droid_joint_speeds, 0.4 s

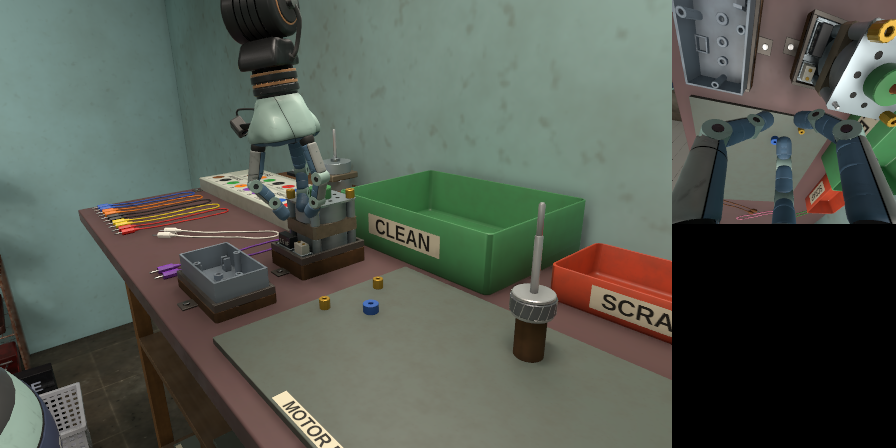R joints -18 18 117 -14 37 44, 412 108 123, 7 -9 -99, 96 -26 9, 26, tips 0 -21 146, 18 10 146, -18 10 146. Torso joints 288. Base. Camera 93 -427 300, 55 77 -31, 80 -59 -5

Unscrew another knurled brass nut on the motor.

[-0.42, 0.00, -0.37, -0.28, 0.40, 2.47, 0.81, 0.000, 0.000, 0.000, 0.000, 0.000, 0.000, 0.000, 0.000, 0.000, 0.000, 0.000, 0.000, 0.000]
